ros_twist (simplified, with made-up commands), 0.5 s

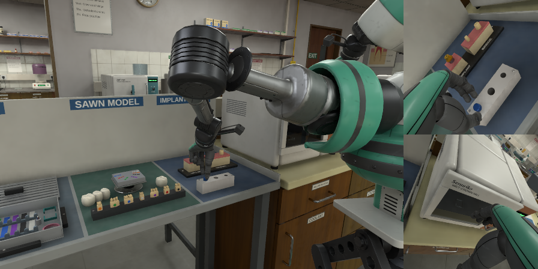R 392 -30 333, 0 0 -100, 100 0 0, 96, tips 15 -12 123, 21 106 124, 4 106 125, -13 107 122, -28 104 102. L 352 415 66, -1 -1 -100, -100 -3 1, 25, tips 15 -27 125, 24 -67 126, 7 -67 125, -10 -40 66, -22 -39 60. Base. Camera -468 551 411, 96 -14 -24, -14 -99 2

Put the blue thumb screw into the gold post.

right_twist: {linear: {x: 0.000, y: 0.000, z: 0.000}, angular: {x: 0.00, y: 0.00, z: 0.00}}
right_gripper: {position: 0.096}
right_thumb: {thumb_x: 0.000, thumb_y: 0.000, thumb_z: 0.000}
right_index: {index_x: 0.000, index_y: 0.000, index_z: 0.000}
right_middle: {middle_x: 0.000, middle_y: 0.000, middle_z: 0.000}
right_ring: {ring_x: 0.000, ring_y: 0.000, ring_z: 0.000}
right_little: {little_x: 0.000, little_y: 0.000, little_z: 0.000}
left_twist: {linear: {x: 0.000, y: 0.001, z: -0.020}, angular: {x: 0.00, y: 0.00, z: 0.00}}
left_gripper: {position: 0.005}
left_thumb: {thumb_x: 0.000, thumb_y: -0.016, thumb_z: 0.000}
left_index: {index_x: 0.000, index_y: 0.020, index_z: 0.000}
left_middle: {middle_x: 0.000, middle_y: 0.017, middle_z: 0.000}
left_ring: {ring_x: 0.000, ring_y: 0.000, ring_z: 0.000}
left_little: {little_x: 0.000, little_y: 0.000, little_z: 0.000}
cmd_vel: {linear: {x: 0.000, y: 0.000}, angular: {z: 0.000}}
